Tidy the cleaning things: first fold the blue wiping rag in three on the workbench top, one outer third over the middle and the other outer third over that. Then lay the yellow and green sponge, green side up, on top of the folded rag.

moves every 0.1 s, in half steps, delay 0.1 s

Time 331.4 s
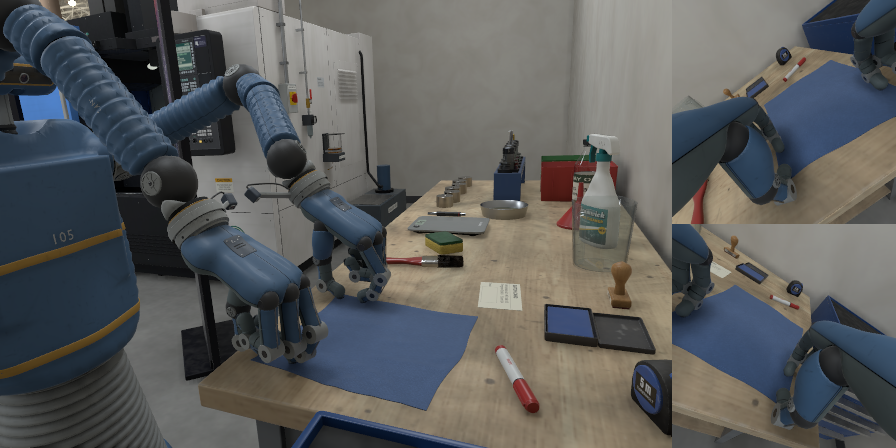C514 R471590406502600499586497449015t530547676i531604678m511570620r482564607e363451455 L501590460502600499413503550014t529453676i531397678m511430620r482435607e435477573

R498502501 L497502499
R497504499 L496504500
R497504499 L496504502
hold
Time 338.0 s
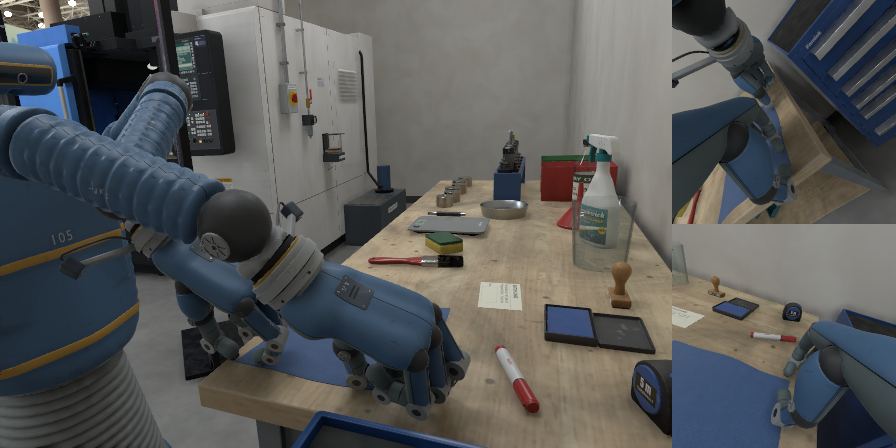C514 R516590382517595526591494460014t529547676i531603679m511570619r482564607e373498406 L460590409514596524408503540014t529453676i531397678m511430620r482435607e404485510

hold
L498504505
Li499499501
hold
Rt500499501
Li499498501
Rt500503501i500496500 Lt500496500i500503501
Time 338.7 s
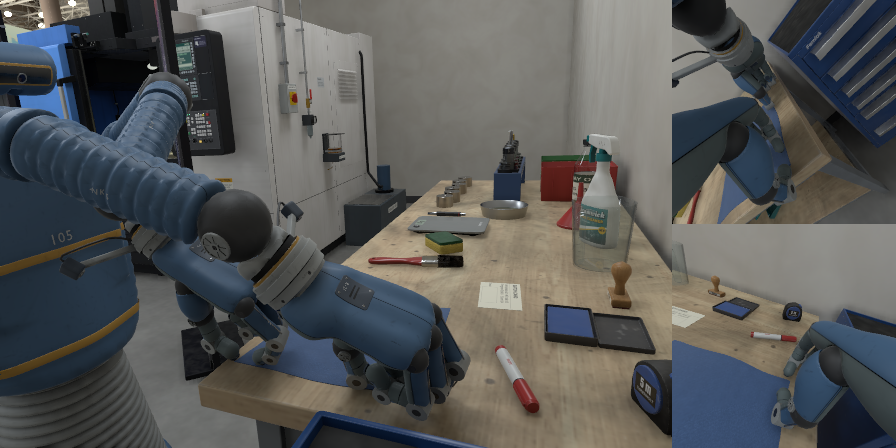C514 R516590382517595526591494460014t529547676i531603679m511570619r482564607e373498406 L460590409514596524409504540014t529453676i531397678m511430620r482435607e404485510

R494502507t500504501i501495500 L502502504t500495500i500504501
R493502508t500504500i501495500 L503502503
R490502507t500503500i501495500 L503504503t500497500i500505500
R490502507i501495500 L503504501i500505500
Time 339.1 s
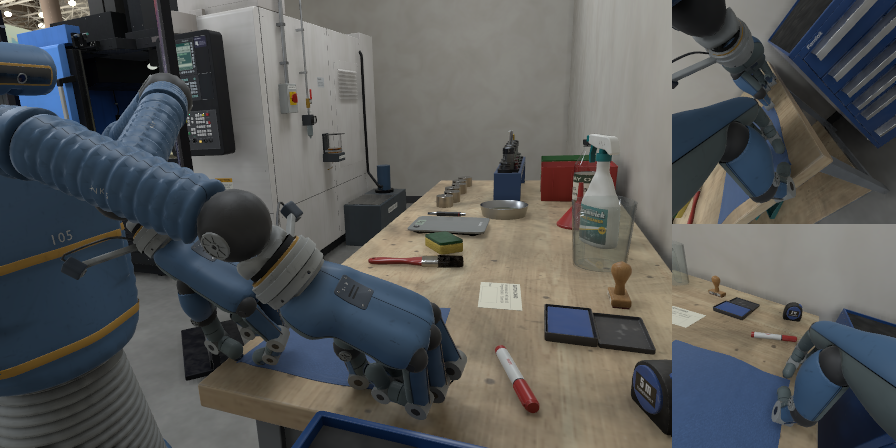C514 R516590382517595526591494460008t530551676i532598679m511570619r482564607e373498406 L460590409514596524408504540007t529449676i532401678m511430620r482435607e404485510

R490502507t500502501i500495500 L503504501t500498500
R490502507t499502501i500495500 L503502501t500498500i500504501
R488502508t499502501i500495500 L503502501t500497500i500504501
R488502508t500502501i501495500 L503504501t500496500i500504501
